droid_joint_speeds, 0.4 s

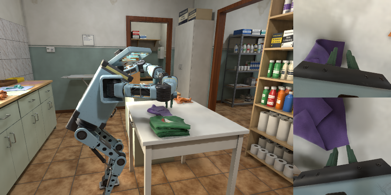R joints 121 40 -84 106 91 -96 -20, 502 -175 895, 0 0 -100, 100 -8 0, 27. L joints 144 14 -115 88 -66 72 -29, 533 49 901, 0 0 -100, 100 -8 1, 29. Torso joints 341. Base. Camera 7 -1364 1291, 24 94 -25, 97 -25 1

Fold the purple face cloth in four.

[-0.11, 0.05, -0.13, 0.02, -0.14, 0.17, -0.18, 0.75, -0.12, -0.03, -0.10, 0.14, -0.16, -0.21, 0.30, 0.73, -0.002, 0.000, 0.000, 0.000]
